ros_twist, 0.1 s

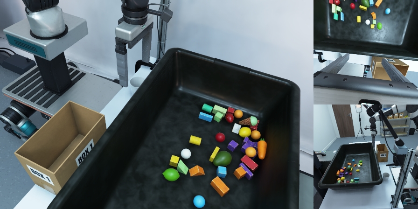R 535 -151 916, 0 0 -100, 0 -100 0, 128. Camera 825 -665 1376, -26 64 -72, 90 43 6

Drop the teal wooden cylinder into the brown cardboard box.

twist: {linear: {x: -0.001, y: 0.000, z: -0.041}, angular: {x: 0.00, y: 0.00, z: 0.00}}
gripper: {position: 0.128}
